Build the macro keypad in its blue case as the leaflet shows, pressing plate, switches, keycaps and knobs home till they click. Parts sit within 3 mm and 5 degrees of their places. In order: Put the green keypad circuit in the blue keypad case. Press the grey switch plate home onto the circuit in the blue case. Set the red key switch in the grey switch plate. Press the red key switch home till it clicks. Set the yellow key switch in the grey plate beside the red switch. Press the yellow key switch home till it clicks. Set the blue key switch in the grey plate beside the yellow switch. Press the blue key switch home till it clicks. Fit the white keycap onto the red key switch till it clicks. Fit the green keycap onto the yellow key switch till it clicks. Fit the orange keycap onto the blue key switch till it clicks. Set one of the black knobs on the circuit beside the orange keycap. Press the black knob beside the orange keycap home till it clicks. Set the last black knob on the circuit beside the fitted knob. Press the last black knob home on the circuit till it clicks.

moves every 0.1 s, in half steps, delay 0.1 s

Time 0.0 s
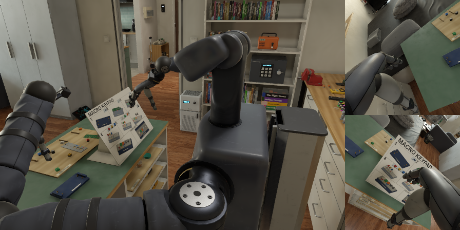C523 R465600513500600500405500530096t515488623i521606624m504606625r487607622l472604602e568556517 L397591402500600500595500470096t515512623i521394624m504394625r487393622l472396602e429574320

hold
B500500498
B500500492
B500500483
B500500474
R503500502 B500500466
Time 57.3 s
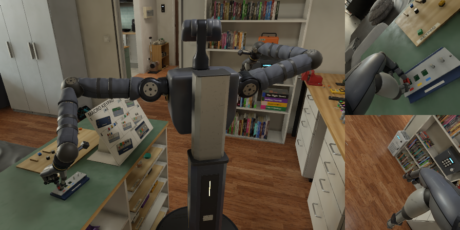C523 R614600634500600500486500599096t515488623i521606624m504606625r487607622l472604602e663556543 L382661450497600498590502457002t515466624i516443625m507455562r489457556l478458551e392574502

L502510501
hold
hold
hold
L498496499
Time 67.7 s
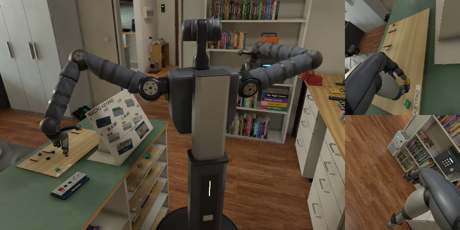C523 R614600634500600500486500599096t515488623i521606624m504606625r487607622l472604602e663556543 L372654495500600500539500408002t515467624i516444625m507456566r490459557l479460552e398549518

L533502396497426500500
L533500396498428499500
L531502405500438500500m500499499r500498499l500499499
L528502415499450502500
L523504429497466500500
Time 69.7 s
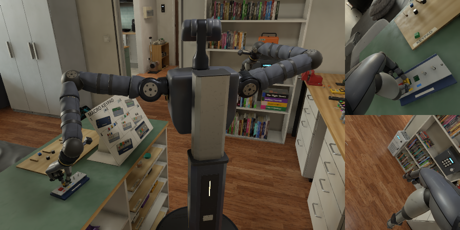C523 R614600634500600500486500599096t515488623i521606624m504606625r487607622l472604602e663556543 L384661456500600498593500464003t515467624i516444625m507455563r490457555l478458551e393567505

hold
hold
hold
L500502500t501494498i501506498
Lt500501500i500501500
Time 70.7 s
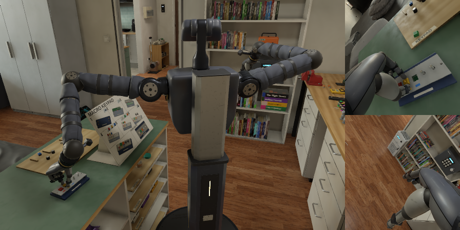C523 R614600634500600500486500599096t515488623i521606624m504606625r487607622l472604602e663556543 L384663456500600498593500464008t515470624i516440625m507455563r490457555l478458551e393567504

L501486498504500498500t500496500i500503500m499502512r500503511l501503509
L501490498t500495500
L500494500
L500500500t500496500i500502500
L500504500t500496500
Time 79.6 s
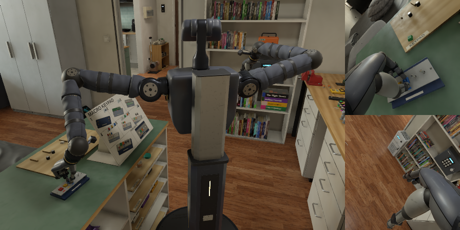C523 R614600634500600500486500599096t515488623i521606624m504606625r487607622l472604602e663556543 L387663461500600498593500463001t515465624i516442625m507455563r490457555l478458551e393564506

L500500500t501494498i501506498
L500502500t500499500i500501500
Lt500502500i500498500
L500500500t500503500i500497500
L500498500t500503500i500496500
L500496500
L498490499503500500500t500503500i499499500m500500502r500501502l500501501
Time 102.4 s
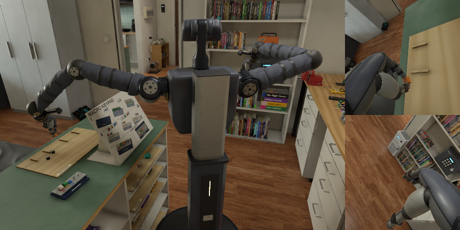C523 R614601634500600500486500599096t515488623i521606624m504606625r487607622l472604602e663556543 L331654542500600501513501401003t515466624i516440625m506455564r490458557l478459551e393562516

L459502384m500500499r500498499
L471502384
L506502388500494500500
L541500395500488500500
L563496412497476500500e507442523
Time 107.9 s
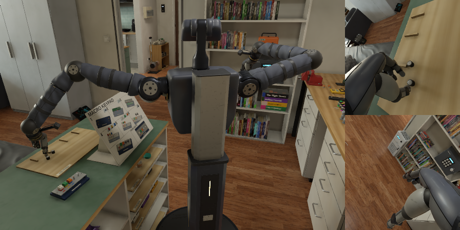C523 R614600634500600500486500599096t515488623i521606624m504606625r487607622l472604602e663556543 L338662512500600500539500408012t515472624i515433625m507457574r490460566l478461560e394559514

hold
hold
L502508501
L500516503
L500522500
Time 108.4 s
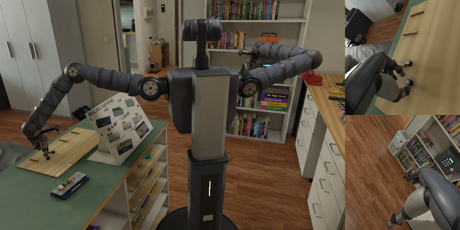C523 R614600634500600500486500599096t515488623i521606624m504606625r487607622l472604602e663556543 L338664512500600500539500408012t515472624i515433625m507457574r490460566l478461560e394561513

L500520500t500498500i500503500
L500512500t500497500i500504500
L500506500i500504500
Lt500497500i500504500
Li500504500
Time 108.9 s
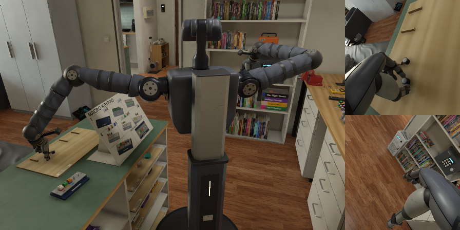C523 R614600634500600500486500599096t515488623i521606624m504606625r487607622l472604602e663556543 L338667512500600500539500408007t515469624i515438625m507457574r490460566l478461560e393563512

Lt500497500i500504500
Lt500501500i500501500
Lt501497499i501504498m500500499r500500499l501500499
Lt501492498i502508497m500500497r500500497l501500497
L500496500
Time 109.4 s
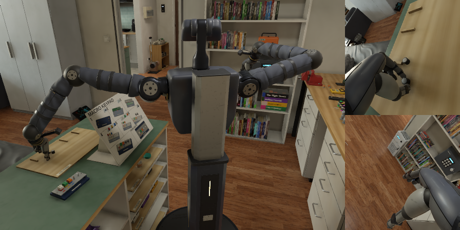C523 R614600634500600500486500599096t515488623i521606624m504606625r487607622l472604602e663556543 L338667512500600500539500408005t515469624i516441625m507456573r490460565l479461559e393563512

L504470498i501506498m500500497r500500497l501500497
L512444491i500507498m500500497r500500497l501500497
L537438468t501492498m500500497e514452524
L563450442t501491498i501508498m500500497r500500497l500500498
L578472426500498500500m500500497r500500497l500500498
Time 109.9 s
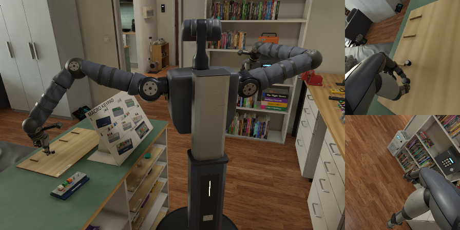C523 R614601634500600500486500599096t515488623i521606624m504606625r487607622l472604602e663556543 L346655506499600500539500408004t515468624i516441625m507456568r490460560l479461554e396553516

L584490421501492498500m500500497l500500498
L587500418501472498500
L588502419501450498500m500500497r499499498l500499499
L589502422498440499500e502496494
L586500422498436499500e498504496
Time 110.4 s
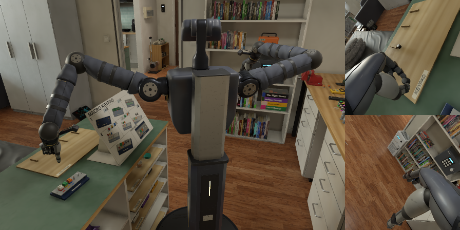C523 R614600634500600500486500599096t515488623i521606624m504606625r487607622l472604602e663556543 L370654484499600501567501426004t515467624i516440625m507456564r490459557l479460552e398549514

L578502429500442500500m500499499r500498499l500499499
L568504436500452500500
L555506449501466498500
L544510460501476498500
L528516474498488499500
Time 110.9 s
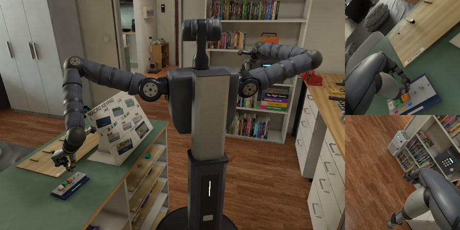C523 R614600634500600500486500599096t515488623i521606624m504606625r487607622l472604602e663556543 L387655468499600501591502459005t515467624i516440625m507455563r490458556l478459551e396555509

L515518487
L506512495
hold
hold
hold
L500502500500500497500
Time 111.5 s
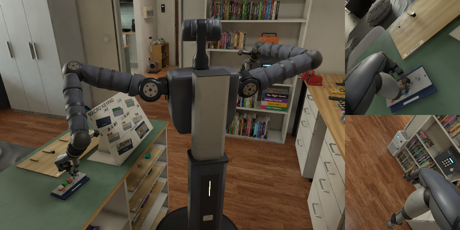C523 R614600634500600500486500599096t515488623i521606624m504606625r487607622l472604602e663556543 L389657467499600500592501460005t515467624i516440625m507455563r490458556l478459551e395558508

L498506499499500494500
L498508499501500496500
L500508500
L500508500
L500508500
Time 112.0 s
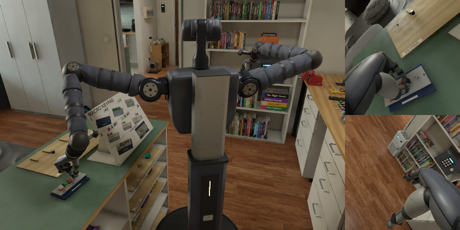C523 R614600634500600500486500599096t515488623i521606624m504606625r487607622l472604602e663556543 L389659466502600501592498460005t515467624i516440625m507455563r490458556l478459551e394559508

hold
hold
hold
L500504500t502488496i501511496r500499500l500499500
L500506500t503487496i502512496
L500506500t502486496i502513496
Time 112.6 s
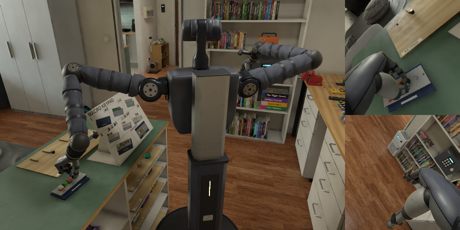C523 R614600634500600500486500599096t515488623i521606624m504606625r487607622l472604602e663556543 L389661466502600501592499460004t515467624i516441625m507455563r490457556l478458551e394560507

L500504500t502490497i502510497
Lt500497499i500503499
Lt500501500i500499500
L500502500t499502500i499498500
Lt500503500i500497500
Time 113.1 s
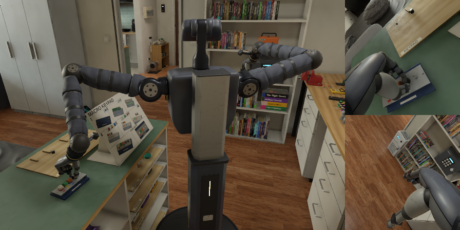C523 R614600634500600500486500599096t515488623i521606624m504606625r487607622l472604602e663556543 L389661466502600501592499460006t516468624i516439625m507455563r490457556l478458551e394560507

hold
Lm500500501r500501500l500501500
Lt500501500i500498500m500500502r500501502l501502503
Lm500501507r500503504l501503504
L500496500i499499500m500501505r500502506l501502505
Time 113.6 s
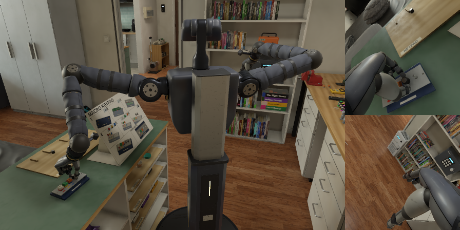C523 R614600634500600500486500599096t515488623i521606624m504606625r487607622l472604602e663556543 L389661466502600501592499460010t515471624i516436625m507455564r490458557l478460553e394560507

L500492500m500503505r500501504
L502486501499500502500m499501504
L500482503499500504500t499497500i500504500m499500505r500500504l500500503
L500484503t500496500i501505500l500500503
L500490500i501505500
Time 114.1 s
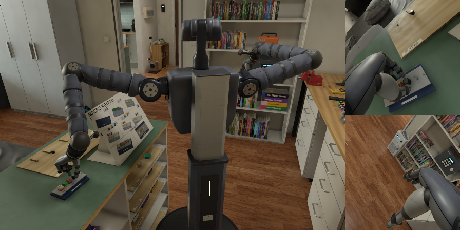C523 R614600634500600500486500599096t515488623i521606624m504606625r487607622l472604602e663556543 L389658467500600500592500460008t515470624i515436626m506457573r490460564l479461558e395557508

Lt500497500i501505500m500499501
L500498500t500497500i500505500
L500500500t500497500
L500504500t500497500
L500508500t500499500i501503499
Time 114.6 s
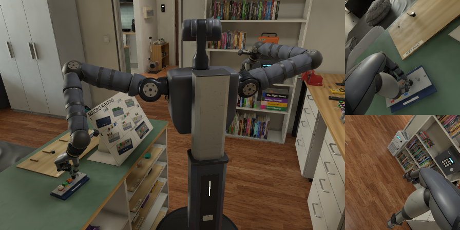C523 R614600634500600500486500599096t515488623i521606624m504606625r487607622l472604602e663556543 L389657467500600500592500460000t515465624i516444626m506456574r490460566l478461559e395557508

L500510500t500495499i501507498m500500499r500500499l500500499
L500512500t500499500i500502500m500501500r499500500l501500500
L502516501t500494498i501506498m500500499r500500499l501500499
L502520501t501489496i502511496m500500497r500500497l501500497
L503524500t501488496m500500497
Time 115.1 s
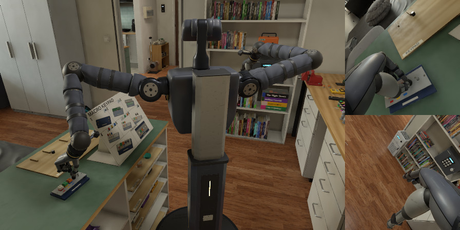C523 R615601634500600500486500599096t515488623i521606624m504606625r487607622l472604602e663556543 L389659467499600500592501460000t515463624i516446625m506457573r490460565l479461559e395558507

L503524500i502512496m500500497r500500497
Lt501489496i502512495m500500497r500500497l501500498
Lm500500497l501499498
Lt501490497i502510496m500500497r500500497l500499498
L503522500t501491498i502509497m500500497r500499497l500500498
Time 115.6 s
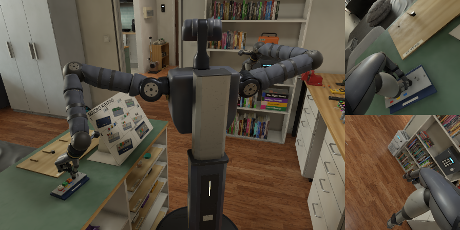C523 R615601634500600500486500599096t515488623i521606624m504606625r487607622l472604602e663556543 L389659467499600500592501460000t515461623i517448625m506456568r490460560l479460555e395559507

L503510500t501491497i502510496m500500497l500500498
L499498504500502497500
L485482519500506497500t500496498i500504498m500500501r500500501l500500501
L468470541500516500500t500505500i499494500m500499504r500502503l500500503
L446472567500536500500t500511501i498484502m500500504r500501506l500501503
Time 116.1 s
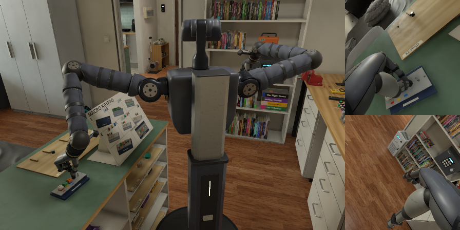C523 R614600634500600500485500599096t515488623i521606624m504606625r487607622l472604602e663556543 L387656469500600500590500457000t515461623i517449624m506456566r491459559l479460553e396553510

L428486589500556500500t500512501l500500506
L418496596500568500500t500508501m500500502
L416500594500570500500m500500502r499499503
L419500594500560500500m500500502l500500501
L419498597502546501500m500500502e498506519
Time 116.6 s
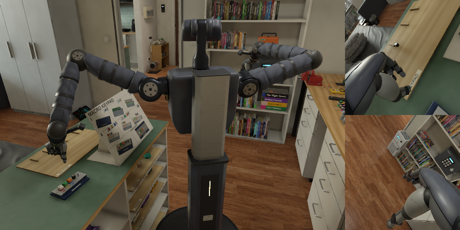C523 R614600634500600500486500599096t515488623i521606624m504606625r487607622l472604602e663556543 L366654493501600500553499415013t515473624i515434626m506456571r490460565l478461560e399546516

L421498598502526501500m500500502e497508520
L422500594m500500502e498508519
L427504587m500500502
L434510578
L448520561
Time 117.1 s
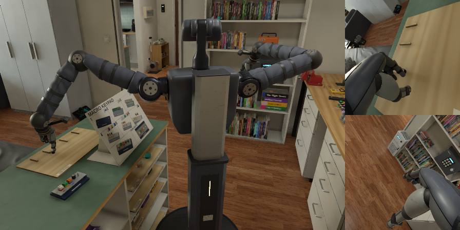C523 R614600634500600500486500599096t515488623i521606624m504606625r487607622l472604602e663556543 L345655519501600500539500408013t515473624i515434626m506456574r490460566l478461560e397550521

L464530543
L483532522
L495528506
L500518500
hold
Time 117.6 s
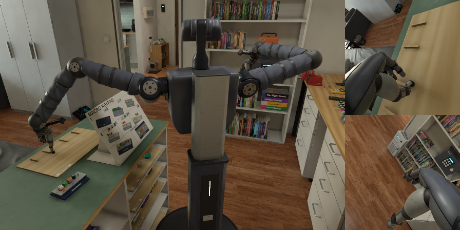C523 R614600634500600500486500599096t515488623i521606624m504606625r487607622l472604602e663556543 L338662527500600500539500408013t515473624i515434626m506456574r490460566l478461560e395557519

hold
hold
L498508499
L498516499
L501522498
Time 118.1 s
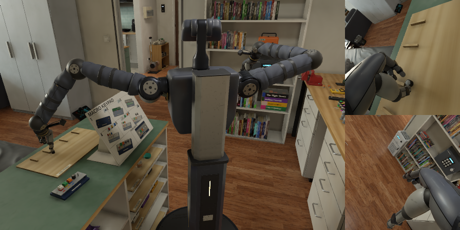C523 R614600634500600500486500599096t515488623i521606624m504606625r487607622l472604602e663556543 L338664527500600500539500408013t515473624i515434626m506456574r490460566l478461560e394558518

L501520498t500496500i500505500
L500512500t500495500i500506500
L500506500t500495500i500507500
Lt500495500i501507500
Lt500500499i500503500
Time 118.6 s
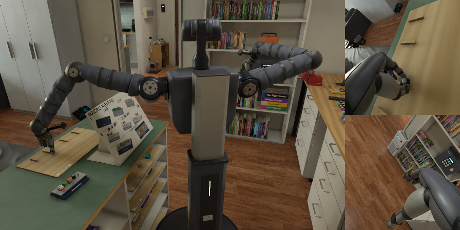C523 R614600634500600500486500599096t515488623i521606624m504606625r487607622l472604602e663556543 L338667527500600500539500408006t515469625i515440626m506456574r490460566l478461560e394560517

Lt500496499i501506498m500500499r500500499l501500499
Lt501491497i502510496m500500497r500500497l501500497
Lt501489497i502510496
Lt501488497m500500497r500500497
L500494500m500500497r500500497l501500497
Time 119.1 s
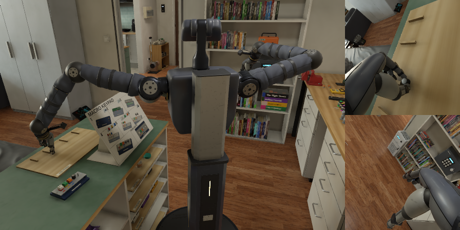C523 R614600634500600500486500599096t515488623i521606624m504606625r487607622l472604602e663556543 L338667526500600500539500408004t515468624i516442625m506456571r490460563l479461557e394560517

L502472497m500500497
L506448489i501510497m500500497r500500497e513464523
L521440460m500500497r500499497l500500498e515458519
L535448429e513462505
L544468408m500500497r500499497l500499498e506480489
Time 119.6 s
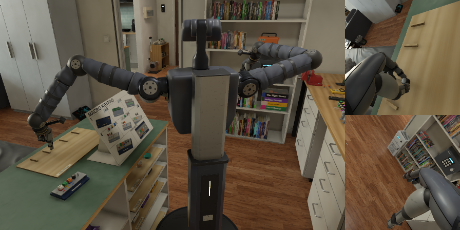C523 R614601634500600500486500599096t515488623i521606624m504606625r487607622l472604602e663556543 L343655518500600500539500408004t515467624i516441626m507456567r490459559l479460554e397551520

L552490398
L558502400501486498500m500500497r500499498l500499498
L564502405501470498500
L575502411500458500500
L584500421502450501500t502490497m500499499r500498499l500499499e502494494
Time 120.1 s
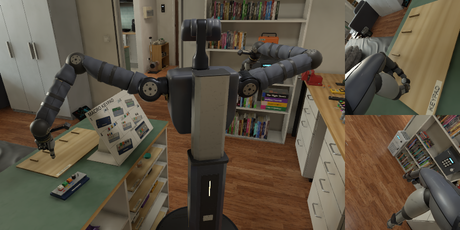C523 R614600634500600500486500599096t515488623i521606624m504606625r487607622l472604602e663556543 L360654492499600501557501418004t515467624i516441626m507456563r490458556l478459551e397549515

L591500432502444501500
L594502439500444500500
L586502448502452501500
L577504456502462501500
L564506466500474500500
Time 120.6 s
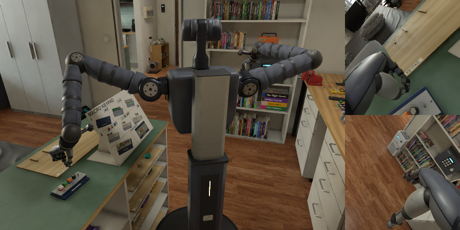C523 R614600634500600500486500599096t515488623i521606624m504606625r487607622l472604602e663556543 L384654476496600502588504453004t516467624i516441626m507455563r490457555l478458550e397550512

L550510475498482499500
L532514485
L517518491
L506512495501500498500
hold
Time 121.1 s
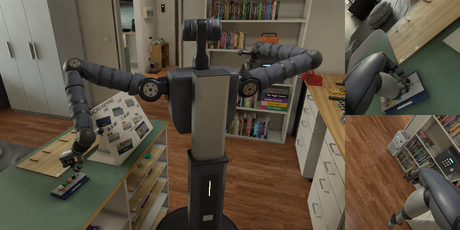C523 R614600634500600500486500599096t515488623i521606624m504606625r487607622l472604602e663556543 L392657472497600502592504460004t516467624i516441626m507455563r490457555l478458550e395555509

hold
hold
L502500501
L503502500502500501500
L503504500
L500506500
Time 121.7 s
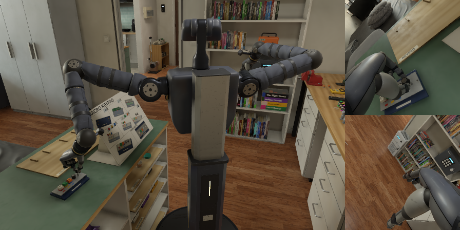C523 R614600634500600500486500599096t515488623i521606624m504606625r487607622l472604602e663556543 L392658472497600503592504460004t516467624i516441626m507455563r490457555l478458550e395556508

L500508500
L500508500
L500508500
L500508500
hold
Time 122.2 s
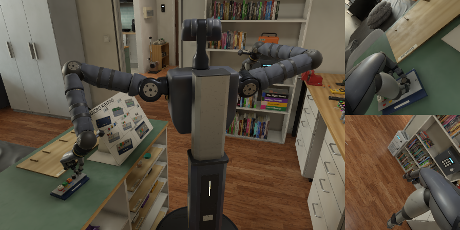C523 R614600634500600500486500599096t515488623i521606624m504606625r487607622l472604602e663556543 L392660472496600503592504460004t516467624i516441626m507455563r490457555l478458550e395558508

hold
hold
L500504500t500487496i502514495
L500506500i503515495
L500506500t501486496
L500504500t501490497i502511496
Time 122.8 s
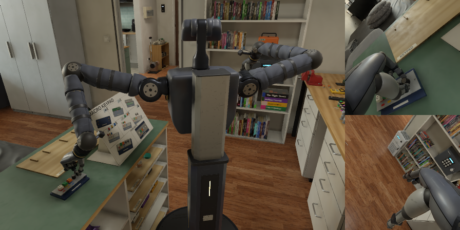C523 R614600634500600500486500599096t515488623i521606624m504606625r487607622l472604602e663556543 L392661472496600503592504460004t515467624i517442626m507455563r490457555l478458550e395558507

Lt501497499i500504499
Lt501501500i499499500
Lt500502500i499497500
Lt500503500i499496500
Lt500504500i499496500
